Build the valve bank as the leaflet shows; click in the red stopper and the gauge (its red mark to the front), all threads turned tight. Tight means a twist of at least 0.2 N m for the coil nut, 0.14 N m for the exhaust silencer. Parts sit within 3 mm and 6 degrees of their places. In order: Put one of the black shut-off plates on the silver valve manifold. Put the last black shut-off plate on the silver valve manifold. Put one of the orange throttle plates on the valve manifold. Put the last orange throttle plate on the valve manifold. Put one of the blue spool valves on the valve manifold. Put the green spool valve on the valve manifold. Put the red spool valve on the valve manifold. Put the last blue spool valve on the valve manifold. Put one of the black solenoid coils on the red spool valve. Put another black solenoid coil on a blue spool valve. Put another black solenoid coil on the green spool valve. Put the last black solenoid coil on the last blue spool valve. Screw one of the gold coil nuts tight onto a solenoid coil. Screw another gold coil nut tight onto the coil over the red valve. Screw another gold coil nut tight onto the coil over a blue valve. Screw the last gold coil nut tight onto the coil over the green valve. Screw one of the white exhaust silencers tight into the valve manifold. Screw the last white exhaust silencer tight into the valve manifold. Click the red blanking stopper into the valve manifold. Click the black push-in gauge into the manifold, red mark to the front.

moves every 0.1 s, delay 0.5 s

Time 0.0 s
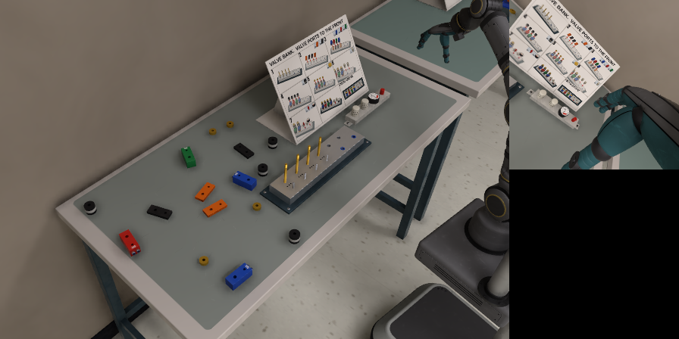C546 R634718583500600500438500578081t513490603i518589604m503590605e667703494

hold
R500498501
R500492501e500493500
R500484501e500484500
R500475500e500476500
R500469500e499474502
R500467500e499474503
R500470501e499474502
R500472501e500473501
R500474501e500473500
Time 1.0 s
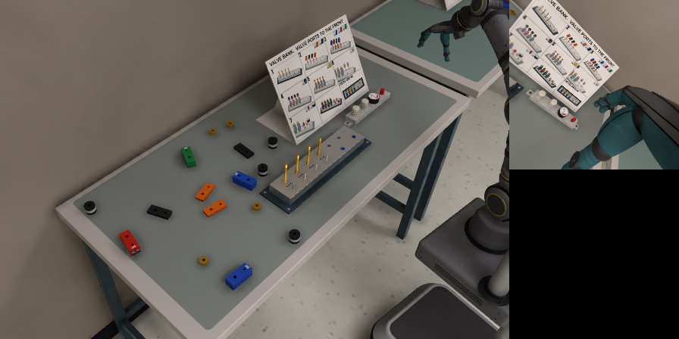C546 R634715583500600500438500578081t513490603i518589604m503590605e667699494

R500473501e500473500
R500473501e500473500
R500473501e500473500
R500474500e500473499
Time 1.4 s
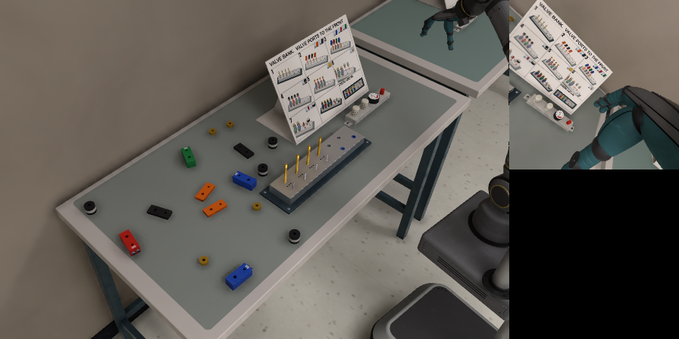C546 R634705583500600500438500578081t513490603i518589604m503590605e667690495

R500477500e501473498
R500482500e502474496
Re501482497
hold
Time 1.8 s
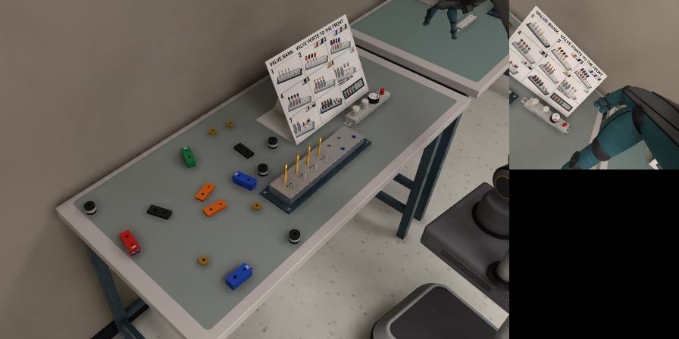C546 R634696583500600500438500578081t513490603i518589604m503590605e667682495

R500499501
R500499501
hold
hold
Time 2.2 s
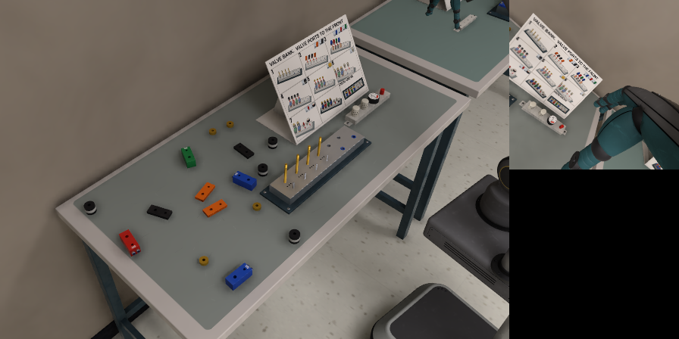C546 R634689583500600500438500578081t513490603i518589604m503590605e667673494

hold
hold
Ri501500500m501500500
Ri502500500
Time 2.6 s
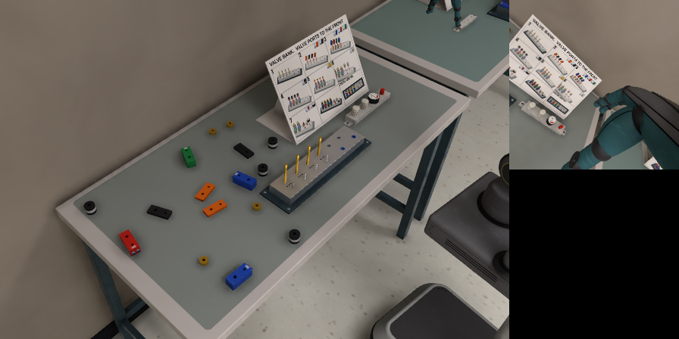C546 R634688583500600500438500578081t513490603i518589604m503590605e667673494

Rm502500500
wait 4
R499508502500504500500t500503501i500494501m500497500
R499517504500508500500t500508501i500488501m500491500
R498533508500515500500t500511501i500486501m500488500
R497545511500520500500t500512500i500488500m500488500
R495560515500527500500t500511500i500489500m500488500
R494571517500532500500t500511500i500495500m500488500
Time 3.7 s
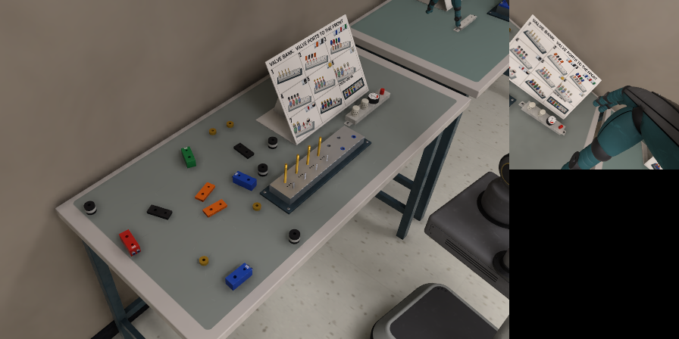C546 R634688583500600500438500579081t513490603i520587605m505589605e667673494

R494577518500535500500t500506500i500496500m500495500
R494578518501535500500t500505500i500497500m500495500
R495571517501532500500t500499500i501500500m500499500
R495561515501527500500t500509499i500496499m500495499
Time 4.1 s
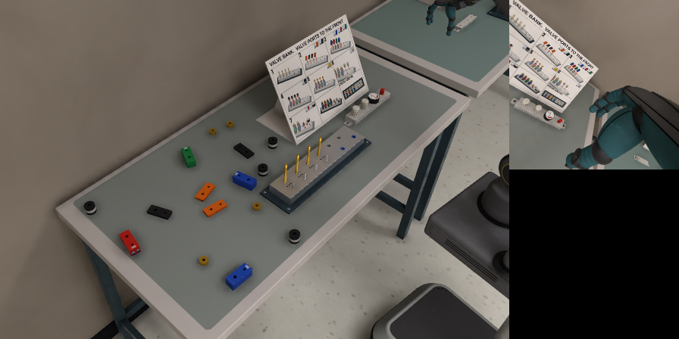C546 R633702586500600500456500590057t513504605i520571606m505575605e668672490

R497545511500521500500t500501500i500499500m500498500
R498531508500515500500t500506500i500496500m500497500
R499517504t500499500i500501500m500501500
R500508502
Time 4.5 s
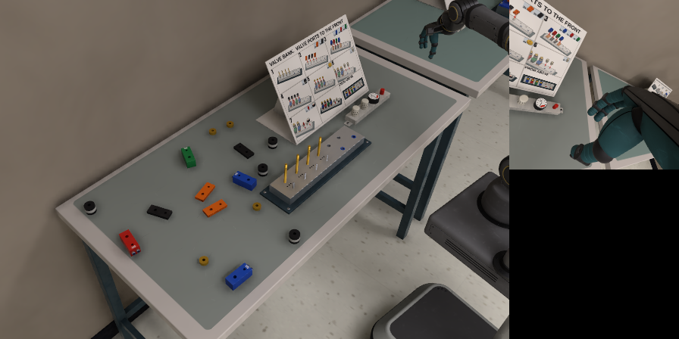C546 R631727592500600500493500600044t513510605i520567606m505567605e664673493

Ri500501500m500501500
hold
hold
hold
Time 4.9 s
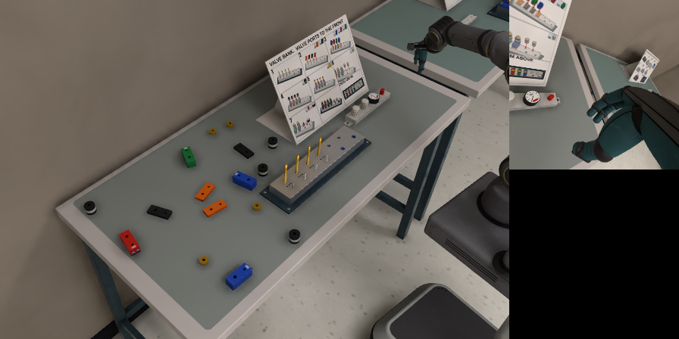C546 R630739594500600500513501599037t513515604i520564605m505565605e658675497

hold
B501502500
B503507501
B507515503
R498500500 B511523505
B515531506
B518539507
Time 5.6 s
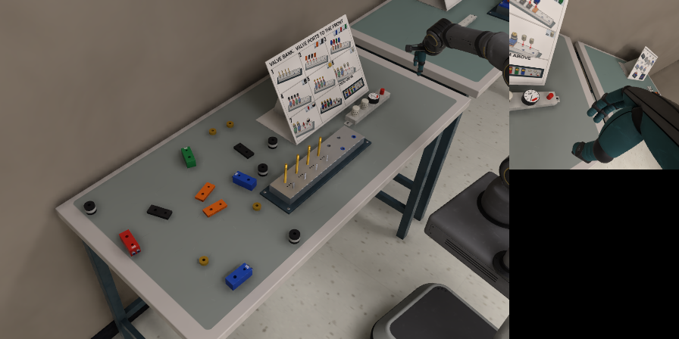C546 R630740595500600500514500599040t513513604i520565605m505566605e658675498

B521546509
B524552510
B526556511
B528561511
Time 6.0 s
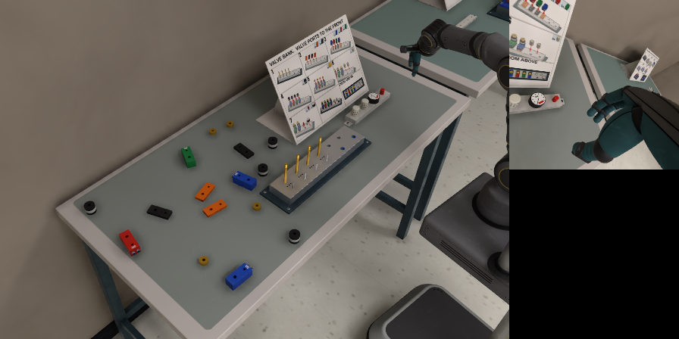C546 R622740592499600500513500599040t513513604i520565605m505566605e648675495

B529565512
B531568513
B531569513
B532569513
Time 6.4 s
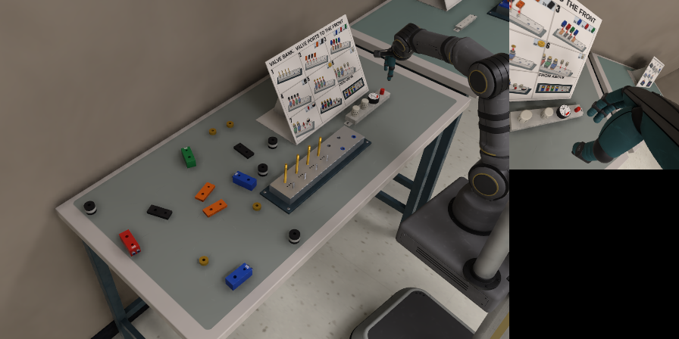C546 R598740586499600500511500599040t513513604i520565605m505566605e626675489

B531568513
B531566513
B529564512
B528560511
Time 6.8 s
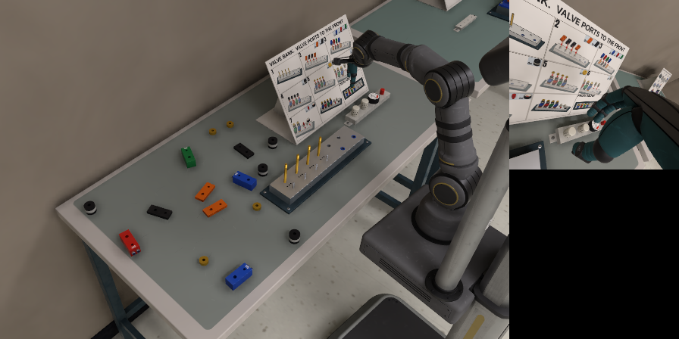C546 R566740575500600500507500600040t513513604i520565605m505566605e597675479

B525555511
B523549510
B520544508
B517537507
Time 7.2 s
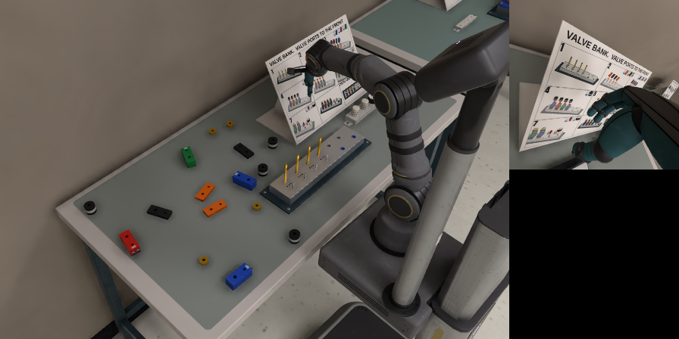C546 R532740564500600500504500600040t513513604i520565605m505566605e567675469

B513529506
B510521504
R502500502500500500500 B506513502
R501500501
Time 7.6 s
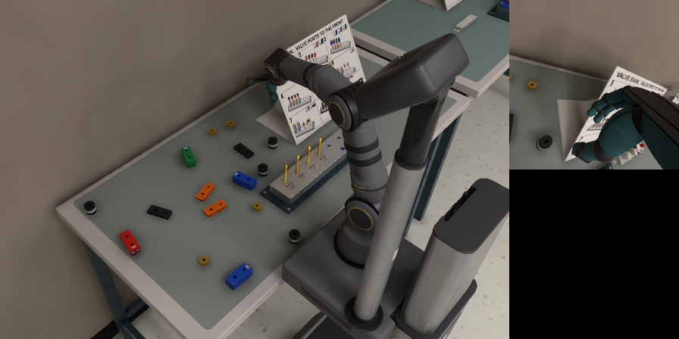C546 R506740554500600500501500600040t513513604i520565605m505566605e545675460

hold
hold
hold
hold
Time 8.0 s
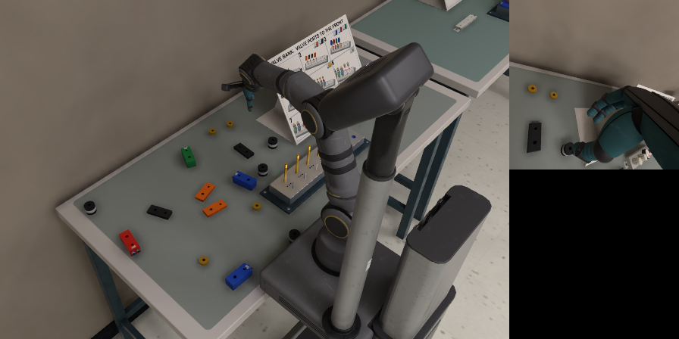C546 R493740548500600500499500600040t513513604i520565605m505566605e535675456

R499507502500504500500
R498515503500509500500
R496528505500516500500
R495540508500522500500
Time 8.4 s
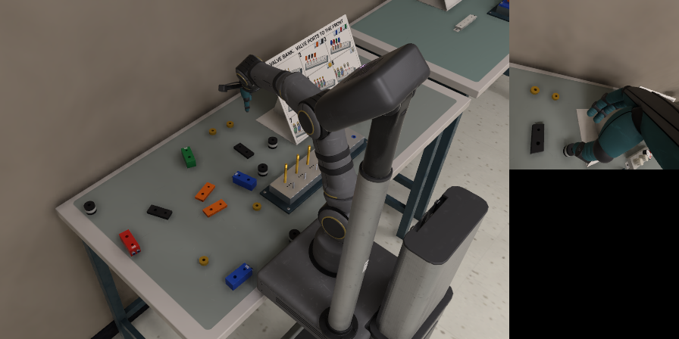C546 R493740548500600500499500600040t513513604i520565605m505566605e535675456

R494554511500530500500
R493565514500535500500
R492572516501537500500
R492573517501536500500
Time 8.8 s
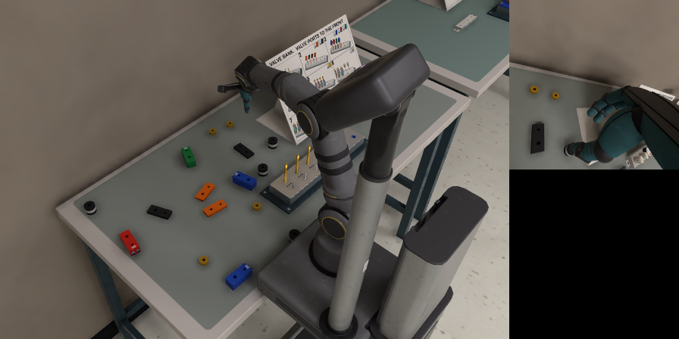C546 R492743548500600500505500600040t513513604i520565605m505566605e532677457

R492568516501531500500
R493558513500525500500
R495545509500517500500
R497532506500511500500
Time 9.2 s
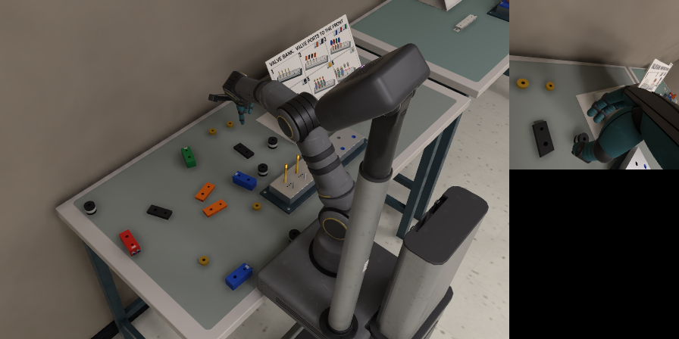C546 R490760552500600499538501593040t513513604i520565605m505566605e518687465

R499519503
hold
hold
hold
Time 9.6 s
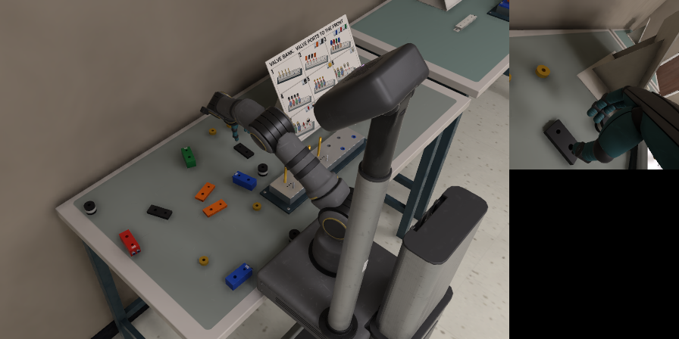C546 R487782557500600500567500574040t513513604i520565605m505566605e507705474

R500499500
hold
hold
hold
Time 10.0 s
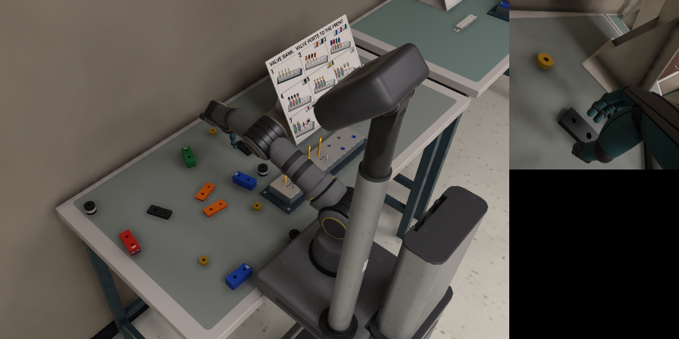C546 R487789558500600500572500569040t513513604i520565605m505566605e506710476

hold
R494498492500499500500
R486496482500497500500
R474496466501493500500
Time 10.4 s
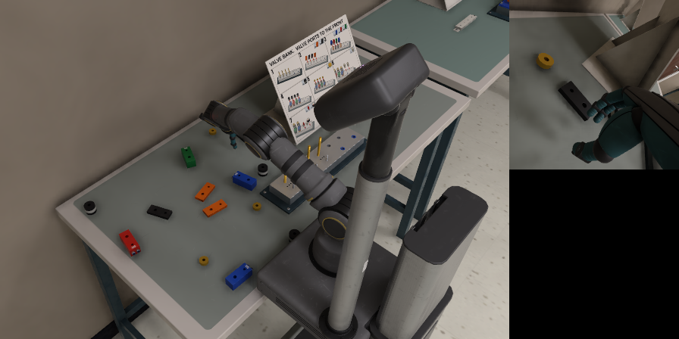C546 R487789558500600500572500569040t513513604i520565605m505566605e506710476

R464496453500491500500
R455497442500490500500
R448497436500490500500
R444496433500490500500
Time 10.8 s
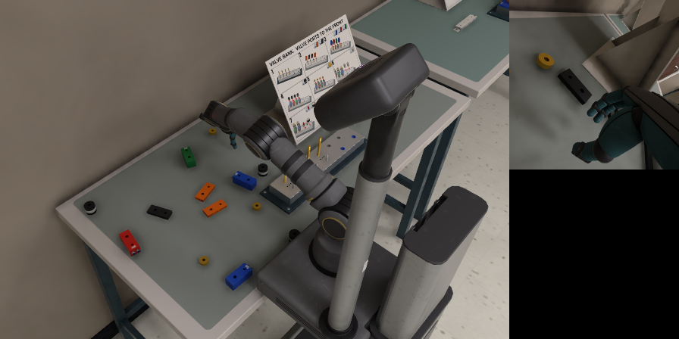C546 R486789557500600500572500570040t513513604i520565605m505566605e505709474

R442493433500490500500
R442492433499490500500
R442491434499489500500
R442493434500487500500
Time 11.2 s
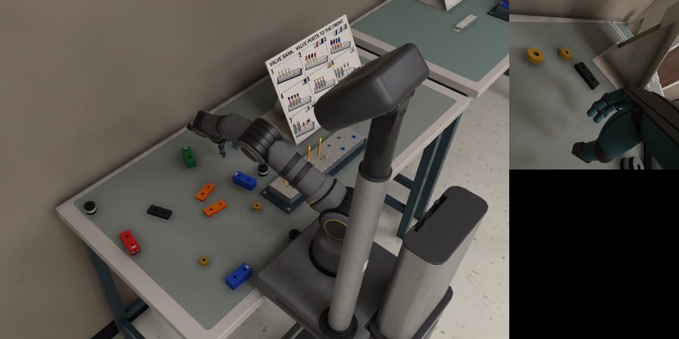C546 R474787541500600500564500576040t513513604i520565605m505566605e501703463

R442495435500486500500
R446501439500486500500
R453506446500487500500
R466513460499490500500
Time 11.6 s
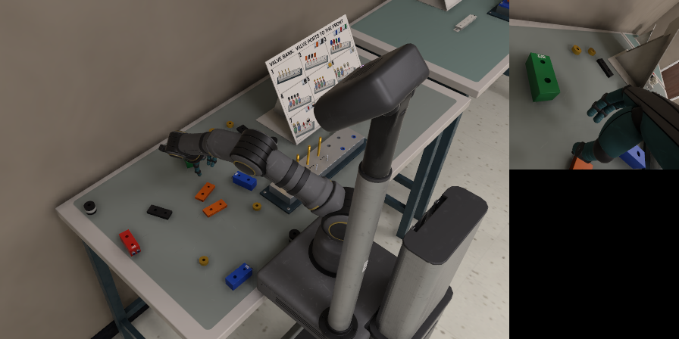C546 R455785519500600501555500583040t513513604i520565605m505566605e498703451

R479515475499493501500
R490512489
R496507496
R499502499500500500500
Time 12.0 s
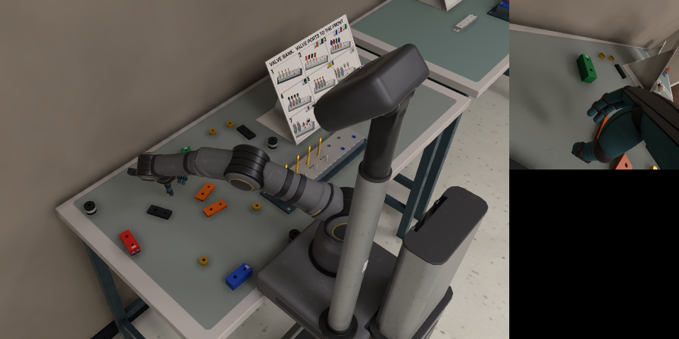C546 R436784498500600501542499591040t513513604i520565605m505566605e494708443

hold
hold
hold
R503506500
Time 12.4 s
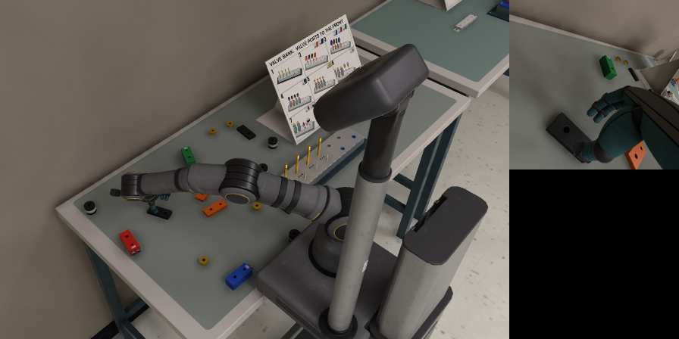C546 R429789489500600500534500594040t513513604i520565605m505566605e492712441

R505513499
R506518499
R504518499
R503512500
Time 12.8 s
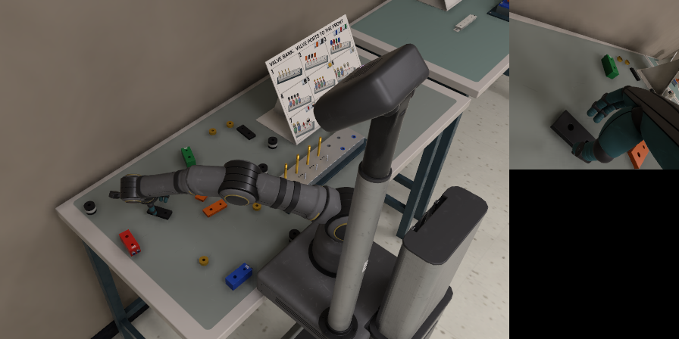C546 R429789489500600500535500594040t513513604i520565605m505566605e492712441

hold
hold
hold
R501501500500501500500t500504500i500498500m500499500
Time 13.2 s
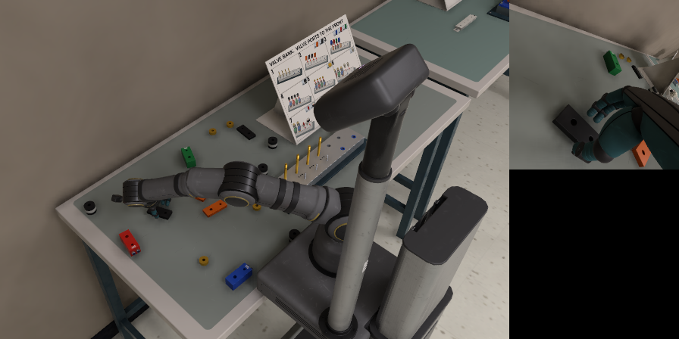C546 R430794488500600500535500594040t513513604i520565605m505566605e491714441

R501499500t500511499i500495499m500495499
R501498500t501518497i499491499m500492498
R501498501499501500500t501519496i499491499m500491498
R501498501t500494501i500503501m500502501
Rt499491501m500503501
Rt499490501i500504500m500503501
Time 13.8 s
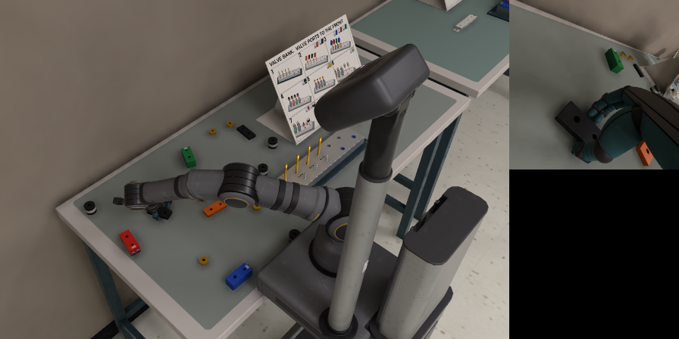C546 R430795488500600501535500594039t513514604i520565605m505565605e491714440

Rt500495501i500502500
Rt500502500i500498500m500499500
Rt500507500i500492500m500493500
R501500501500501500500i500490500m500490500
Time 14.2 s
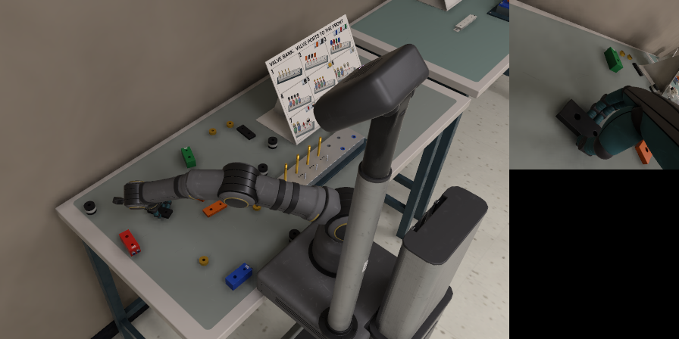C546 R430794488500600500536500593029t513520604i520562605m506562605e491714441

Rt500506500i500494500m500495500
Rt500501500i500498500m500499500
Rt501513497i499495498m499496498
Rt502524493i499490497m499490496
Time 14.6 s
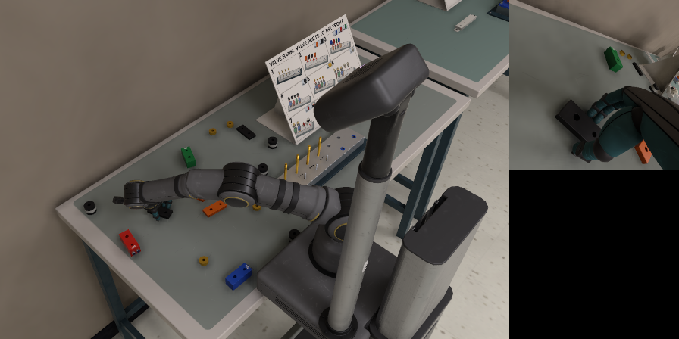C546 R430794488500600500536500593036t512515605i520563606m506563605e491714441

Rt503529489i498486495m499487494
hold
R503492501t503528490i498485496m500486495
R507482502i499485495
R521471504500503500500
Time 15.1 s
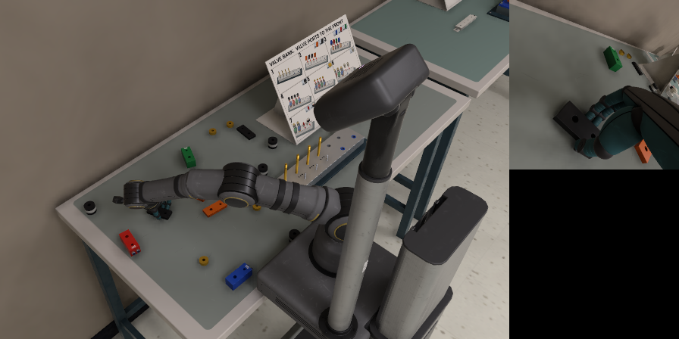C546 R430794488500600500537500593025t512520605i520557605m505557605e491714441

R538463506500507500500
R556460508500512500500t503527491i498486496m499487495
R569458509500515500500
R576459510500517499500t504525491i497487496
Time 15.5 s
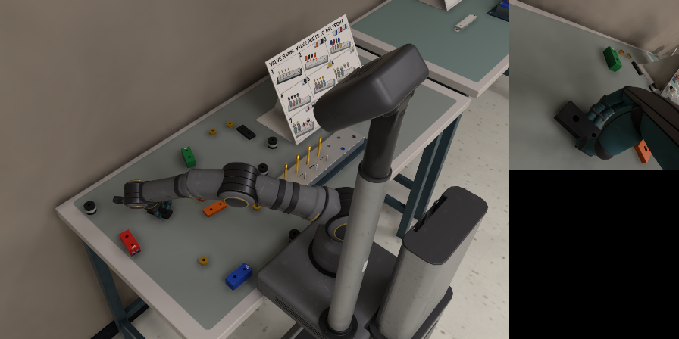C546 R431793488500600500537500593024t512520604i520557605m506557605e492712440

R579460509500517499500t504525492m498488495
R577463507500516499500t504524492i498488496
R571466505500515499500t503524492
R558473504499512499500t503525492i499487496
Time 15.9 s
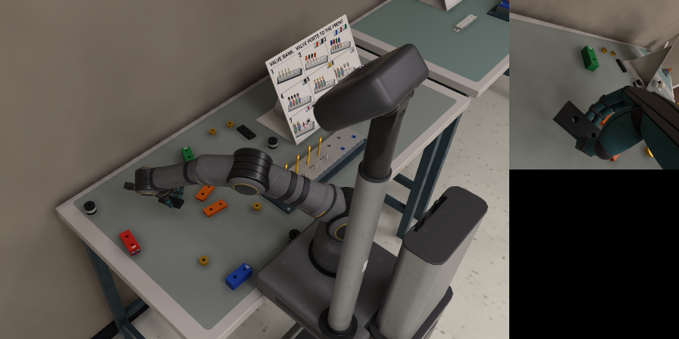C546 R446780491499600500546500589024t512520604i521556605m506557605e500696438

R543480503499509499500
R526488502500506499500t502526491i498486496
R513494501
hold
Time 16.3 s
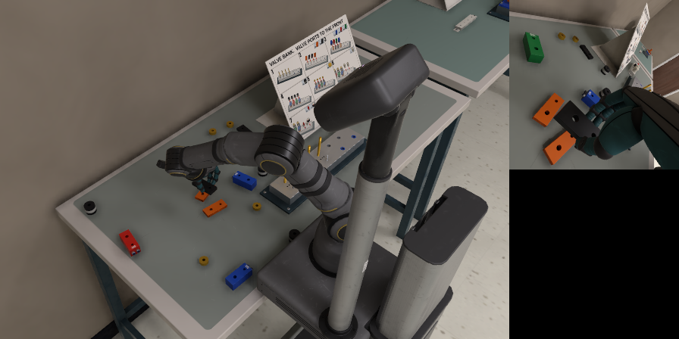C546 R471768493499600501561500579024t513520604i520557605m505557605e517681438

hold
hold
hold
hold
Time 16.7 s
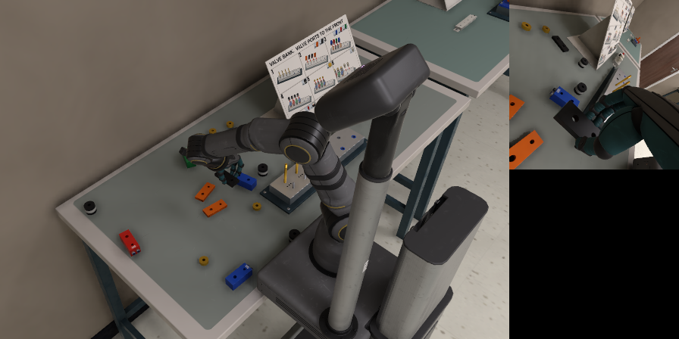C546 R482763493499600500568500574024t513520604i520557605m505557605e525676439

R501499502t503525492i498487496
hold
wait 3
B500499500
B498492500
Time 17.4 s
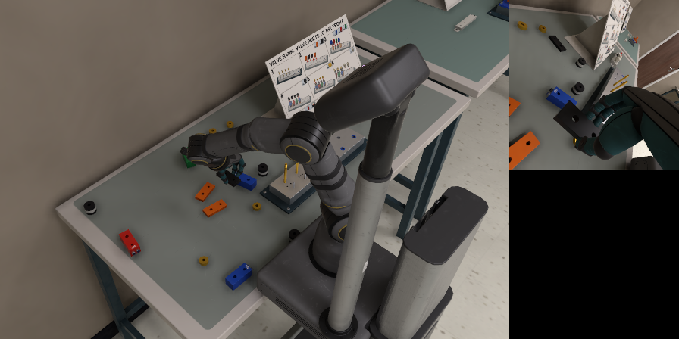C546 R482763494500600501568500573024t512520604i520557605m505557605e525676439

B494481500
B490469500
B487458499
B485448499
B483441499
B481436500
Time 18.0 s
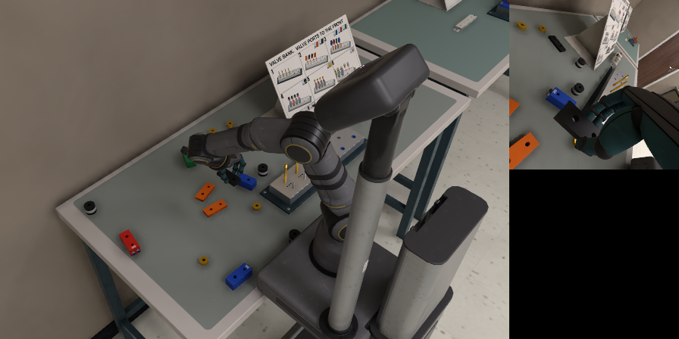C546 R483763494500600501568499573024t512520604i520557605m505557605e528676440

B480434500
B480434500
B480436499
B482441499
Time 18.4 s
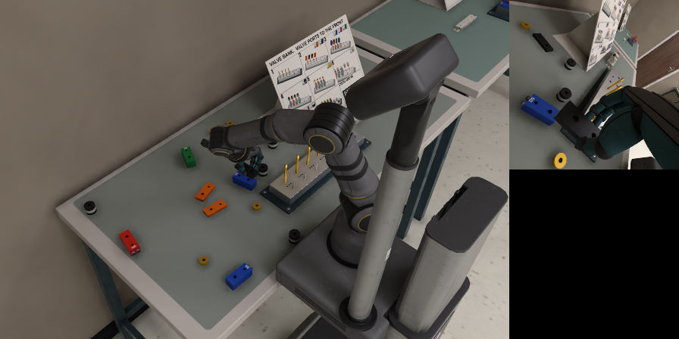C546 R500763504500600501568500573024t512520604i520557605m505557605e546676451

B484448499
B487458500
B490468500
B494480500
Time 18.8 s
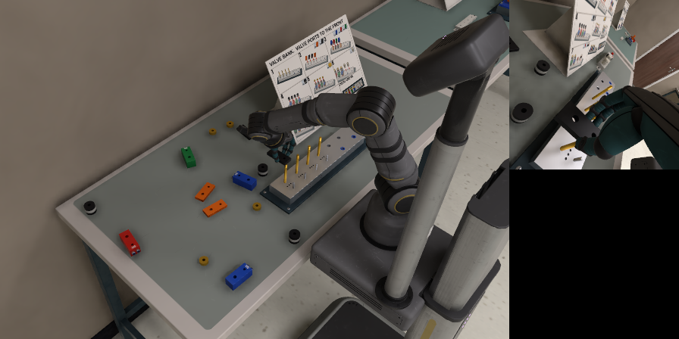C546 R524762518500600501568500573024t512520604i520557605m505557605e570676465

Rt502525492m500489496
hold
hold
hold
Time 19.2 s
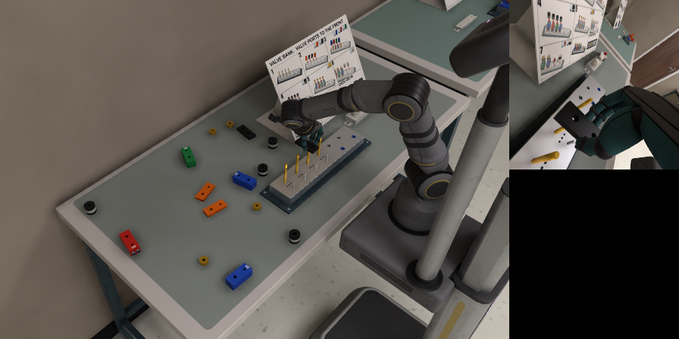C546 R543762529500600500568500573024t512520604i520557605m505557605e586676474

hold
R498495499
R496493497
R495496497
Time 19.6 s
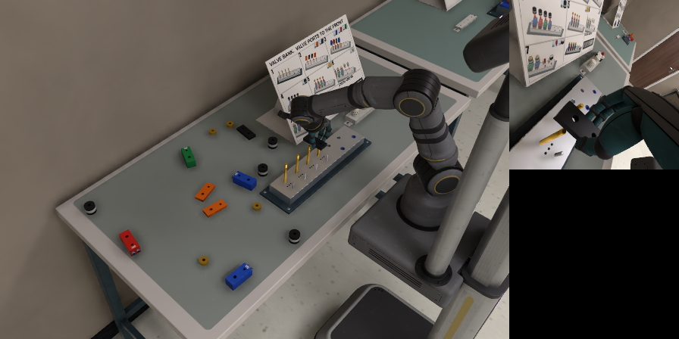C546 R545763530500600501568500573024t512520604i520557605m505557605e588676475

R496503498499500500500
R497506500
hold
hold
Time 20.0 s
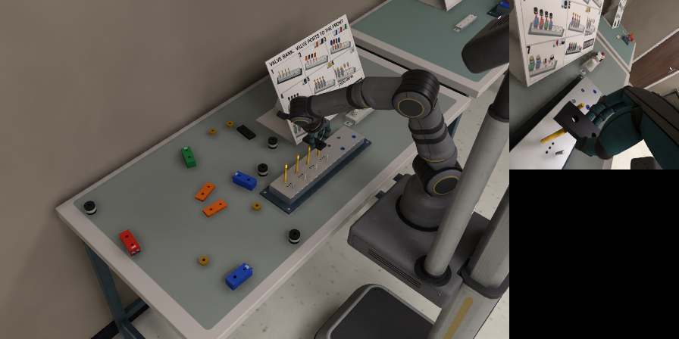C546 R545762530500600501568500573024t512520604i520557605m505557605e588676475

hold
hold
R501501500501500500500
R502503499
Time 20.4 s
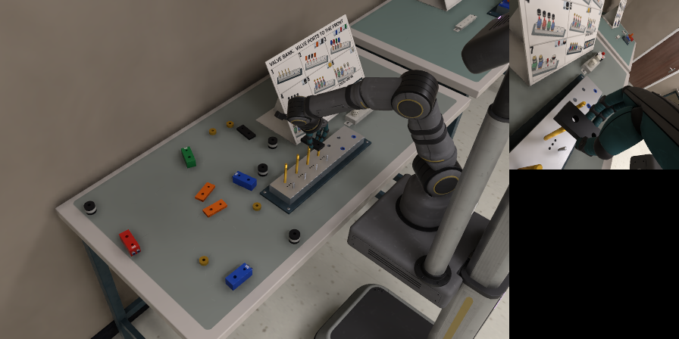C546 R544762529500600500568500573024t512520604i520557605m505557605e587677475

R502504498502501500500
R503505498502501500500
R502506498502501500500
R502507499
R500507500
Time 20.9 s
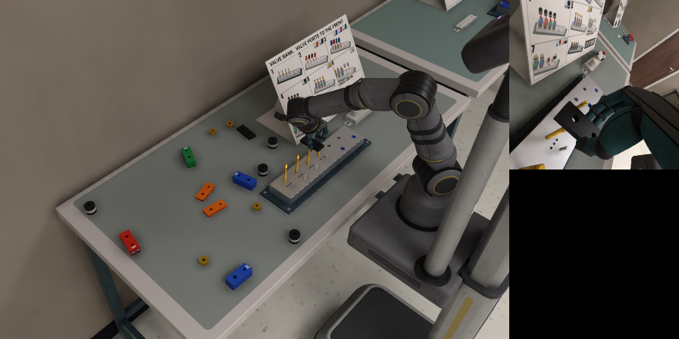C546 R544763529500600500568500573024t512520604i520557605m505557605e587677475

R500506501
hold
hold
hold
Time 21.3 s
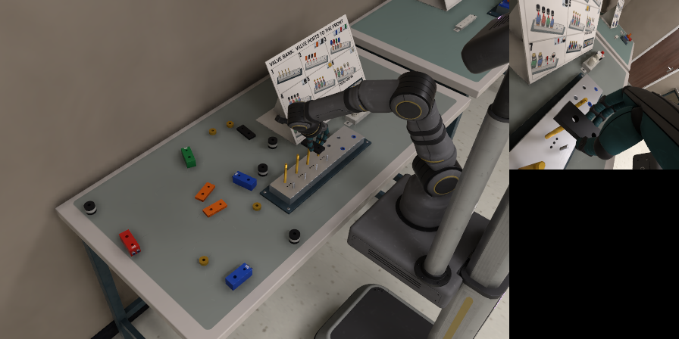C546 R544765528500600503569498572024t512520604i520557605m505557605e586677474

hold
R500508501
R500518501
R500530500
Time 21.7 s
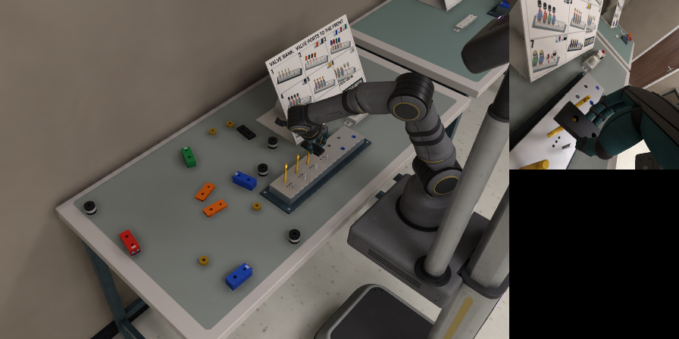C546 R544767528500600503569498572024t512520604i520557605m505557605e586677474

R501536500
R501536501
R501531501
R500524501
R500518500
